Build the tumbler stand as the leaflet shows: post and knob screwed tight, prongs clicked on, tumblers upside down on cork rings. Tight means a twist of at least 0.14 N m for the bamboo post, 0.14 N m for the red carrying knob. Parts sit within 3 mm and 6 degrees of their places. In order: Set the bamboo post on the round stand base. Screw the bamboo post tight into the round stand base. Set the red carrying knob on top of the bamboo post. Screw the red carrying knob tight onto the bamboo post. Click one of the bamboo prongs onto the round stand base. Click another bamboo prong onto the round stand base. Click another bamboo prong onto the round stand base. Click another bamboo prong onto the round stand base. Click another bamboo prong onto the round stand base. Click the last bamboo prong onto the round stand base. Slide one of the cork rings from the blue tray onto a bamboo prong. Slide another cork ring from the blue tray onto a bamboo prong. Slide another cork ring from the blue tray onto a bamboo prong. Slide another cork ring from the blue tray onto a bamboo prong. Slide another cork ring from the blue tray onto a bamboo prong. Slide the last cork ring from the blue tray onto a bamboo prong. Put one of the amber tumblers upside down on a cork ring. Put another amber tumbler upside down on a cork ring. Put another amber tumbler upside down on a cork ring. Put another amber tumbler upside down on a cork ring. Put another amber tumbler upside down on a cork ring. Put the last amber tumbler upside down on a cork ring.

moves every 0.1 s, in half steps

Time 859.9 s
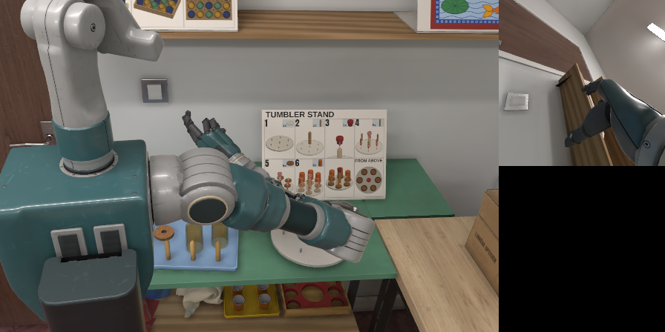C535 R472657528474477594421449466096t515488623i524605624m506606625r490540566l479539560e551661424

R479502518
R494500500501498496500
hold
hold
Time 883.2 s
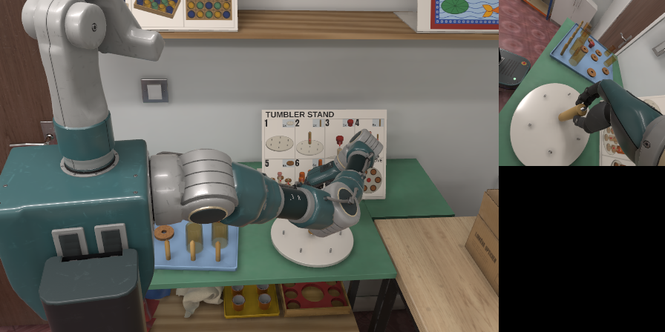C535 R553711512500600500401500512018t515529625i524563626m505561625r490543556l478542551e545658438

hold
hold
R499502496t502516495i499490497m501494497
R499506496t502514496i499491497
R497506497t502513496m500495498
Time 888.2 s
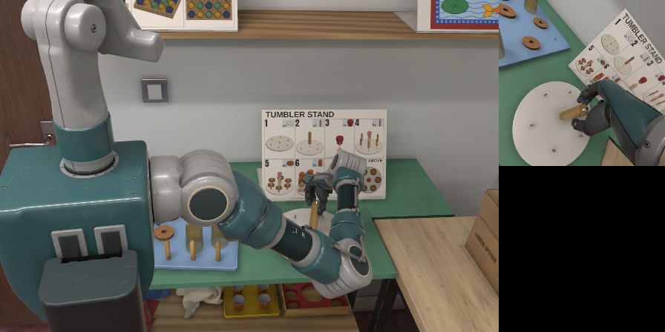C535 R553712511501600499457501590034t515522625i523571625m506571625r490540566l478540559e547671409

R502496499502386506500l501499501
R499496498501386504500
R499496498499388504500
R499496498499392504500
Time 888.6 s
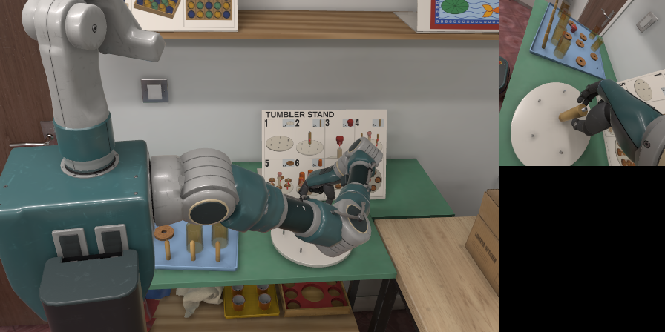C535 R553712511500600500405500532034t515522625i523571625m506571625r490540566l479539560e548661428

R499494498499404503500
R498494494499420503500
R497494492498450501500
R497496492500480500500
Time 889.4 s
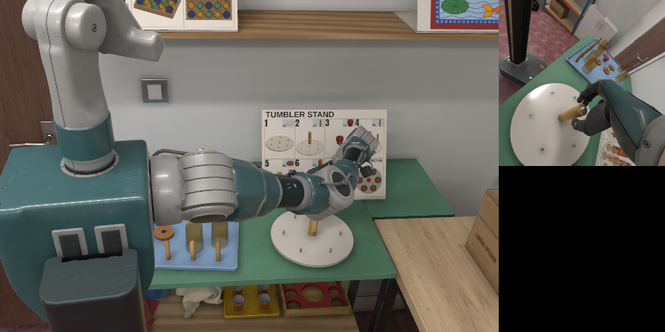C535 R553712512500600500401500484034t515522625i523571625m506571625r490540566l479539560e542654447

hold
hold
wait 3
R495496493
hold
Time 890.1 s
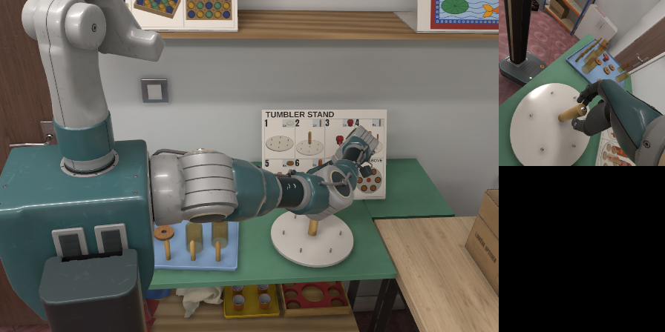C535 R553712511500600500401500484034t515522625i523571625m506571625r490540566l479539560e542654447

hold
hold
R497500497t500503500i500499500m500498500
Rt500506500i500493500m500495500
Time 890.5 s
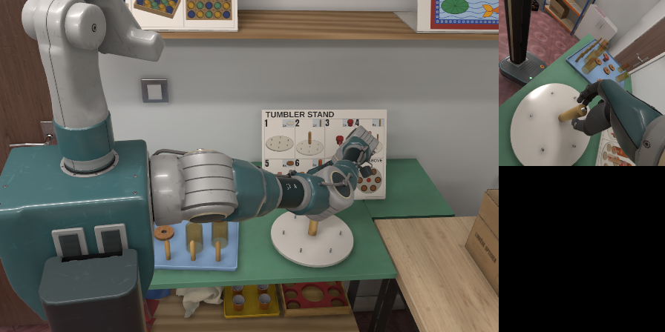C535 R553712511500600500401500484032t515524625i523571625m506570625r490540566l479539560e542654446

Ri500490500
Rt500505500i500496500m500495500
Rt500505500i500496500m500495500
R497498492500504500500t500501500i500499500m500498500
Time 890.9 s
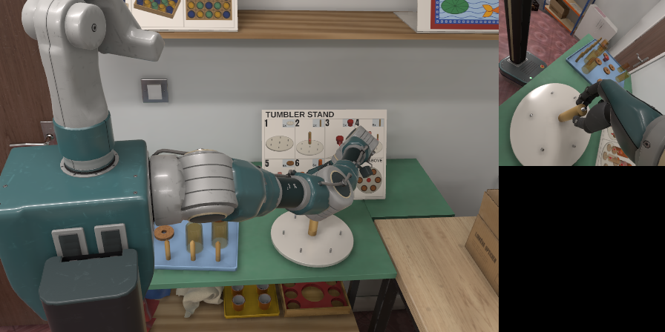C535 R553712511500600500401500485021t515528625i523564626m506565626r490540566l479539560e542654447

R496498495499528498500t501511497i499494499m500496498r500500499l500500499
R496498495499558498500t502522492i499489496m499491495r500500497l500500497
R497498492501586497500t503527490i498487496m499489495l501500497
R497498492501600497500t503524491m500491496r500500497
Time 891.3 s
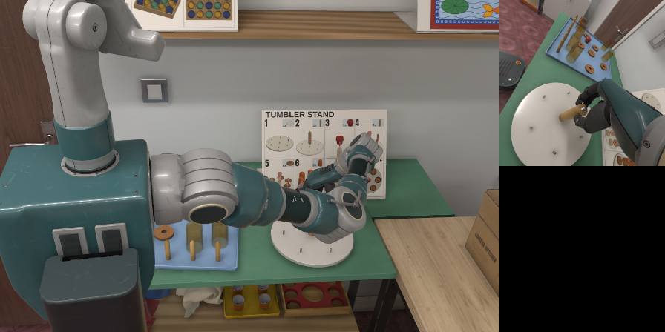C535 R553712511501600500404501529018t513530624i524563625m506563624r490540563l479539557e547659435

R496496495501610497500t505526491i498486496m500489496r500500497l501501497e520540389
R496496495501612497500
R496498495501612497500t506525491r500500497
R496498495501608497500t505521492i498488496m500490496r500500497l500500498e489534427
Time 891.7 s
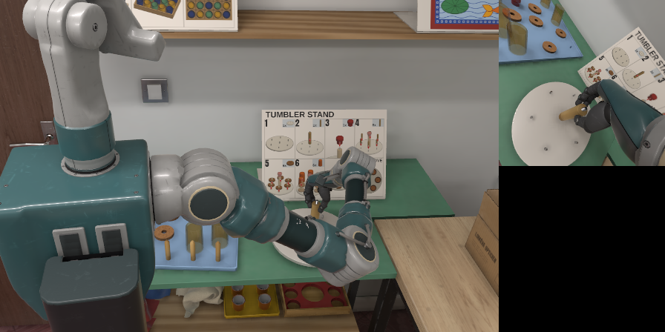C535 R553712511500600500453500588018t513531624i524563626m506564625r490540560l479540554e550666413

R496498495501606497500t505518494i498490497m500491497l500500498
R496498495501604496500t505516495m500492497r500501497l500500498e465546468
R496498495499606496500t505515495i498490497l500501498
R496498495499612496500t505514496i498490497
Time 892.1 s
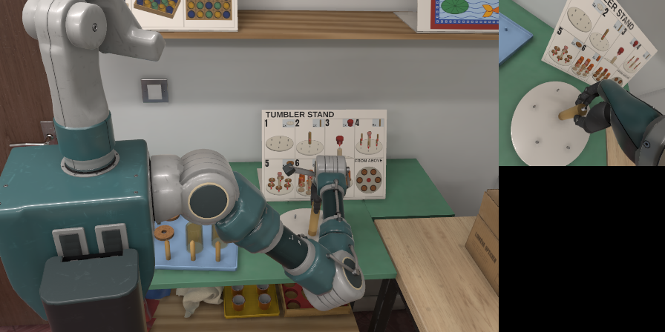C535 R553712511499600500525500597018t515531624i525564626m507564625r490541557l479541552e544675405

R497498497499614496500m499492497r500501499
R497498497501616496500t504515495l500501499
R497498497499616496500t503516495i497488496r499501499
R497498497499616496500
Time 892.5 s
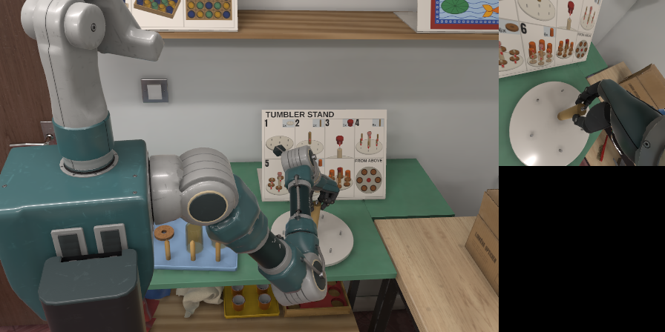C535 R553712511499600501588501548018t517530624i524564626m506563625r490542556l478542551e529686415

R497498497497616497500t501517495r499502499
R497498497497616497500
R497498497497606497500t500518494i498487496
R497496497499590496500
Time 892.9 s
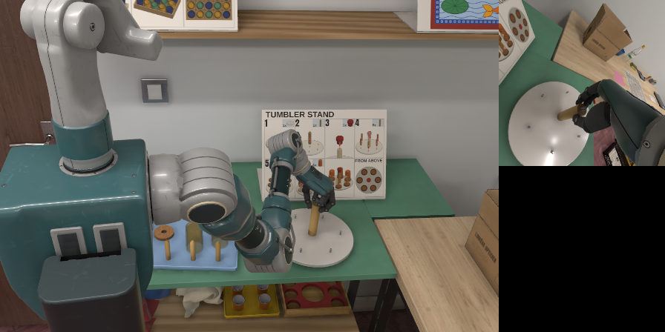C535 R553712511499600500596501472018t517530624i524564626m506563625r489543556l478542550e514686435

R496496495499562498500
R496496495499530498500
hold
hold
hold
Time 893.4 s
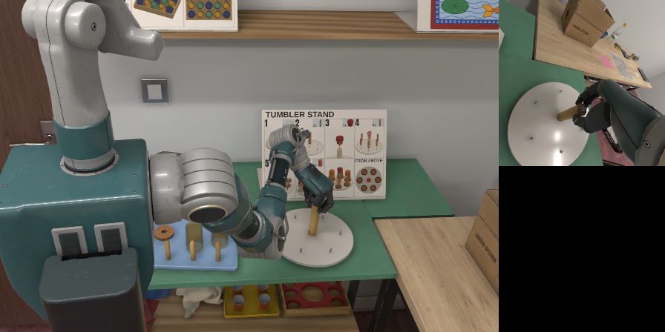C535 R553713511500600500588500453018t516530624i524564626m506563625r489543556l478542550e510684443

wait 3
Rt500509498i499494498m500497499
Rt500499500i500499500m500499500
Ri500501500m500501500
R499496496500494500500t500499500i500502500m500502500
R497496499501468502500t500499500i500502500m500503500
R498498501499438503500t500498500i500503500m500503500
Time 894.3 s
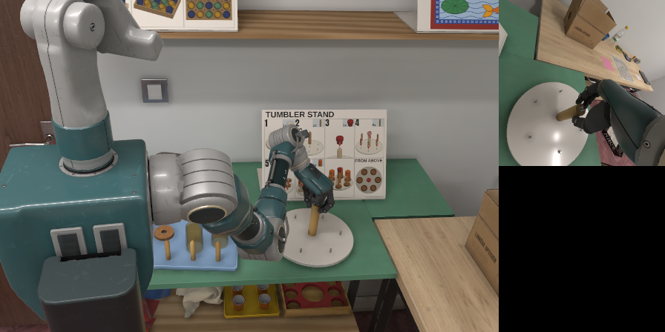C535 R553712511500600500592500460023t517528625i524566626m506565625r489543556l478542550e511684441

R499498498499410503500t499495499i499506499m500505500r500498504l500499503e549518423
R499500498501394502500t499495500m500505500r500499504
R499498496501386502500t499497500i500503500r500498507l501498506
R499498496501384504500r500500504l500499503e576488403
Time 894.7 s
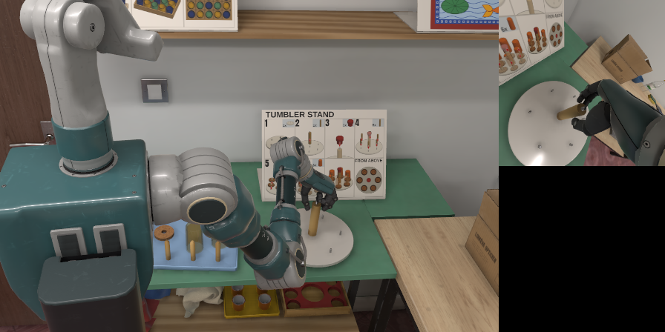C535 R553712511500600499596500529033t516523624i524572625m506570625r490541560l478540554e522687423

R497498499501382504500i500499500r500500504
R497498499501382504500r500500502l500500502
R497496499501382504500m501500500r500500502
R499496498502384506500r500500502
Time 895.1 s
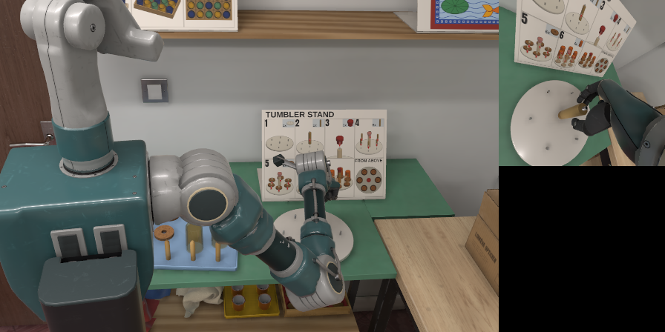C535 R553712511501600498542502591033t516523625i524571625m506570625r490541564l478540557e538680408

R499496498504388505500l501500502
R502496499504392505500r500499501
R502496499502394506500
R500496500502394506500l500499501e519460561
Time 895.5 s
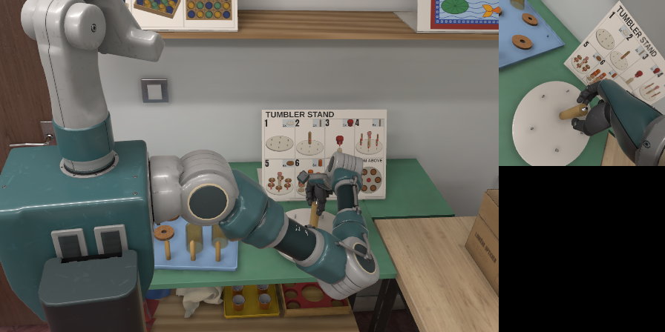C535 R553712511501600499467501594033t516523625i524571625m507570625r490541566l479540559e550667408

R498496501501390504500
R498496501501386504500
R499496498501388504500
R499496498501392504500
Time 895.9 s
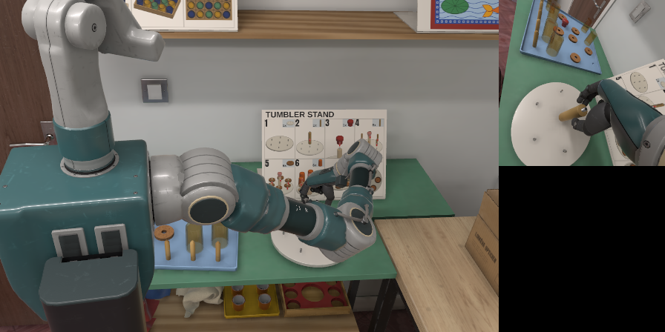C535 R553713511501600500410501543033t516523625i524571625m507570625r490540566l478539560e550660427

R499496496501400504500
R499494496499410503500
R496494495498434501500
R496494495498466501500
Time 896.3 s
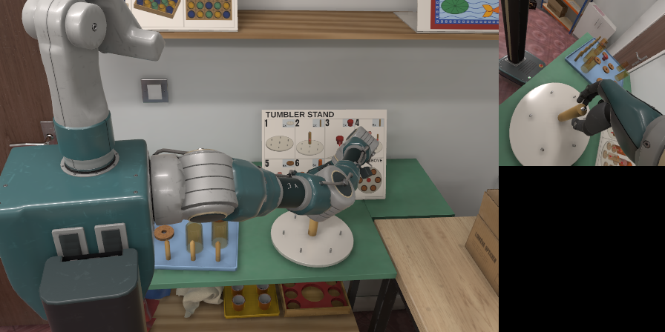C535 R553712512500600501402500482033t516523625i524571625m507570625r490540566l478539560e542653447

hold
hold
hold
hold
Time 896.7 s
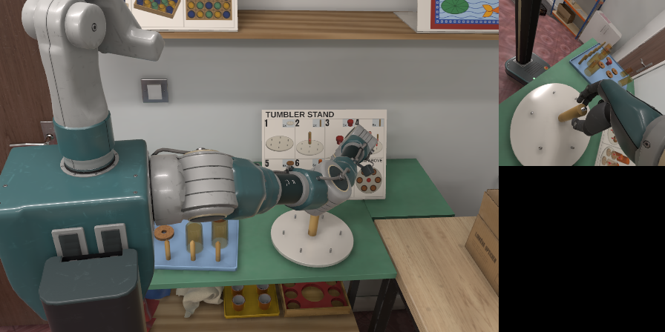C535 R553713511499600500403499478033t516523625i524571625m507570625r490540566l478539560e541652449

hold
hold
hold
Rt499506500i500496500m500496500
R497498497i500490500
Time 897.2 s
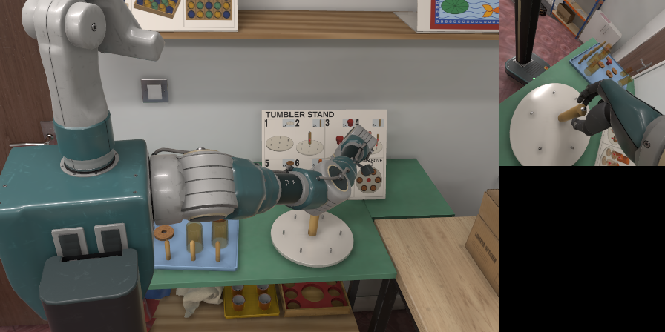C535 R553713512499600500403499478031t515524625i524570625m507570625r490540566l478539560e541652449

Ri500496500m500496500
Rt500505500i500495500m500495500
Rt500505500i500501500
R496498495502504499500t500500499m500496500
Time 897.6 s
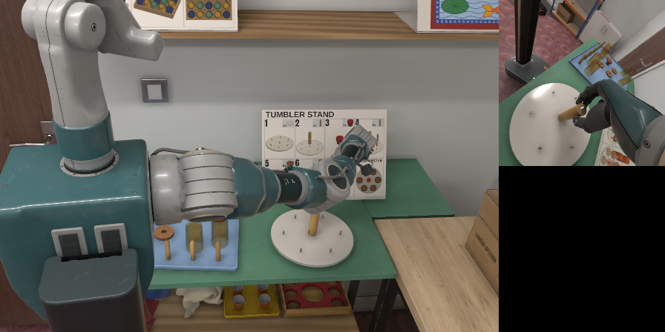C535 R553713512499600500402500478021t515529625i524565626m507564625r490540566l478539560e541652450

R496498495501528497500t501511496i499494498m499497498r500500499l501501499
R497500492501558497500t502520493i498489497m499492496r500500497l501501497
R497498492499584498500e544528408
R497496492499598498500t504524491i498488496m500491496r500500497l501500497
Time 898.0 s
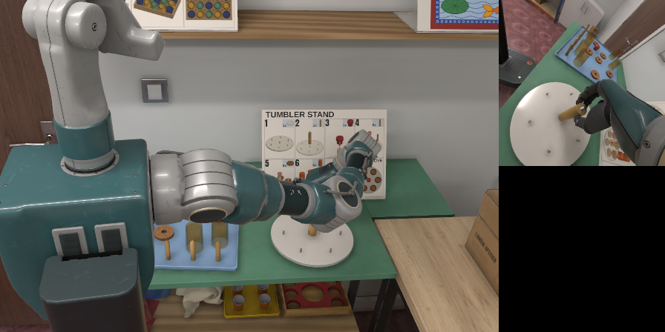C535 R553713512501600500401501513018t513531624i524564625m506563624r490540563l479540557e547657437

R496496495501606497500t505527490i498486496m500490496r500500497l501500498
R496496495501610497500t506528489i498486495m500489495l501500498
R494496496502610499500r500500497l500500498e515522399
R492498496502608499500t507526490l500500498e487548420
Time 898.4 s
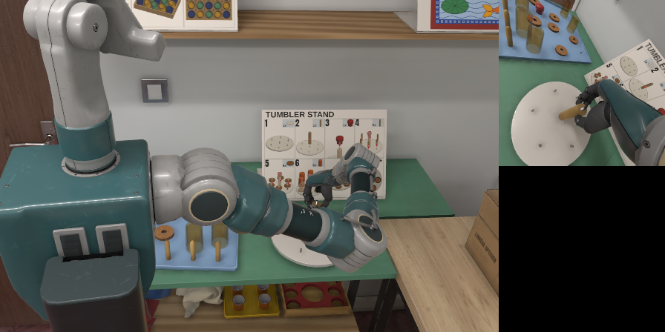C535 R554712512500600499438501578017t512531624i524564625m506563624r490540560l479540555e553660415

R494496496501606497500t507525491i498488496m499490496r500501497l500500498e468560439
R494496496501606496500
R495498498501606496500t508522492i498489496m500491496r500501498l500501498e460550478
R493498498501610496500r500501498
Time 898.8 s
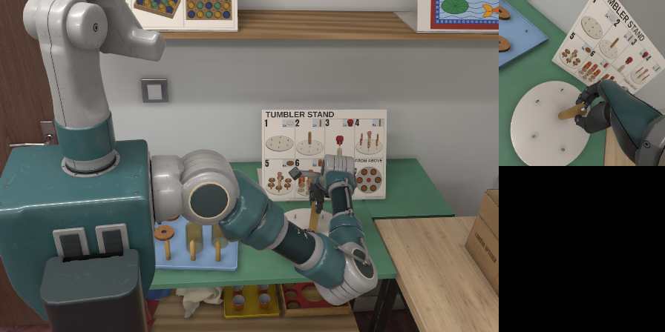C535 R554712511500600499507501600017t512531624i524564625m506563624r490541558l479540553e547671405

R494498500501614496500t507521493m500492497
R494496500501618496500r500501499l500501499
R494496500501618496500
R496496501501618496500
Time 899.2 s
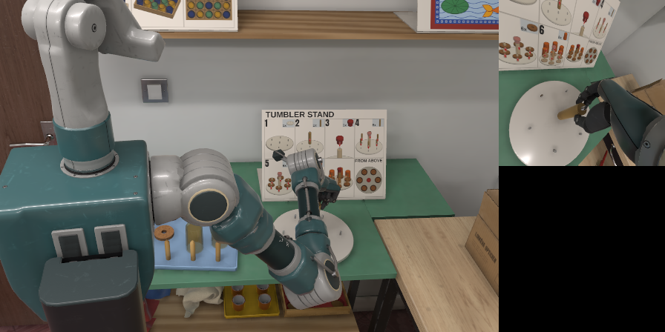C535 R553712511500600500577500563017t514532624i524565625m506563624r490542556l478541551e533683413

R496496501499618496500
R496496501499618496500
R496496501499612496500
R496496501499598496500
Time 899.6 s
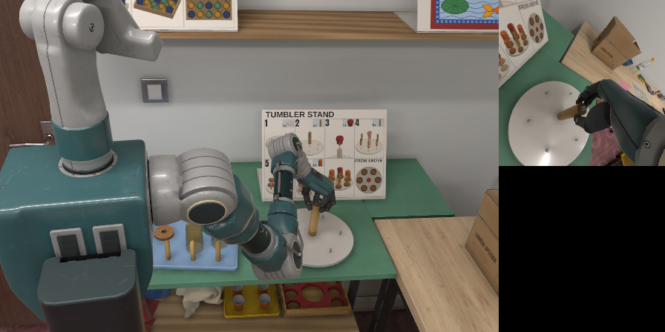C535 R553713511499600500599501487017t514531624i524565625m506562624r490542556l478541551e517686433

R498496501499574498500t506522492i498487496r499501499
R498496501499540498500
R497496499499514498500
hold
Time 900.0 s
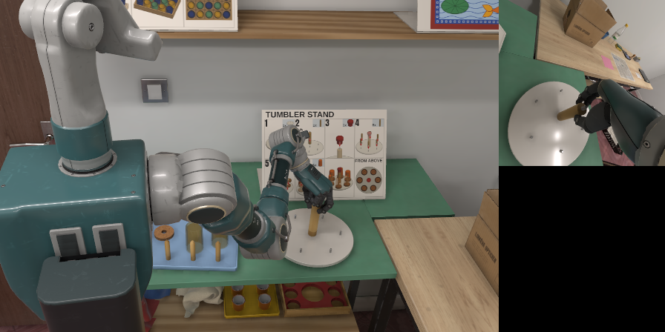C535 R553713511500600500589500454017t514531624i524565625m506563624r489543556l478541551e512683442

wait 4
R500494500t504515496i498491498m500495498
Rt501503499i500498499m500499499
Rt500499500i500501500m500501500
R497494499500496500500t500499500i500502500m500502500
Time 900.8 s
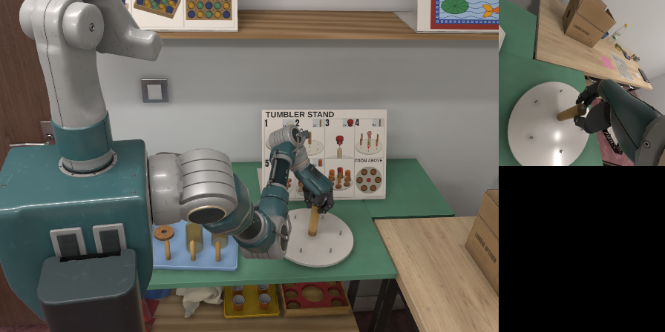C535 R553713511500600500589500454020t513529624i524565625m505563624r489543556l478541551e512683442

R497494499498470501500t501499500i500502500m500502500
R497496497498440501500t501499500i500503500m500502500e535514448
R498498494501412502500t501494500i500505500m500505500r500499502l500499501
R500498494501394502500i500503500m501506500r500498506l501497503
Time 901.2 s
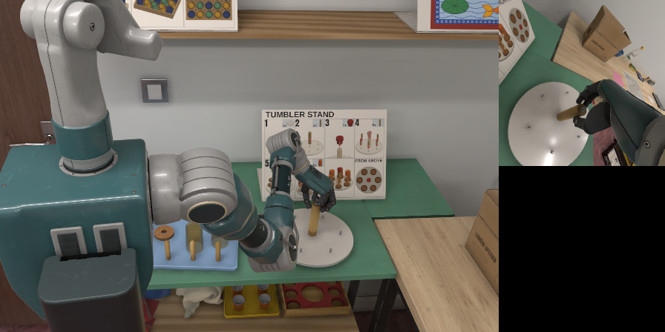C535 R553712511500600500599500489026t514527624i524569625m505567625r489542556l478541551e518686433

R499498496499384503500m501504500r500499504l501498505
R497498497499384503500r501498504e577482405
R497500499501384504500r500499505
R499498498501384504500l500500502
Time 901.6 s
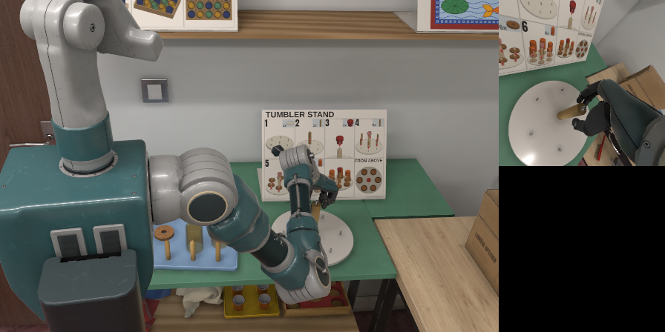C535 R553712511501600499576500565033t514523624i524570625m506571625r490540562l478539556e533683413

R499498498501382504500i499500500r500501503
R499496498501384504500m500500501r500500502l500500502
R499496498502390506500
R502496499502396506500r500500501l501500502
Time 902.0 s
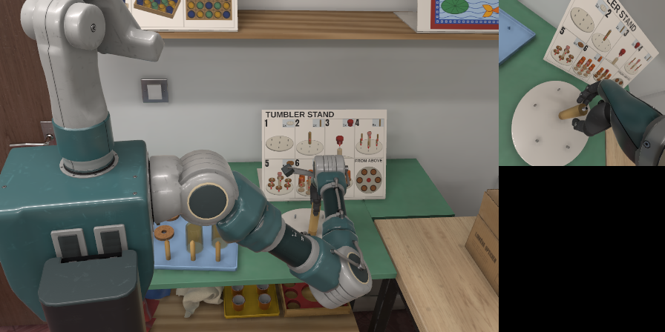C535 R553712511501600499504501600033t514523624i523570625m506571625r490540566l478539558e548670405

R502498499501398504500
R502498499501398504500
R500496500501396504500
R500496500501394504500
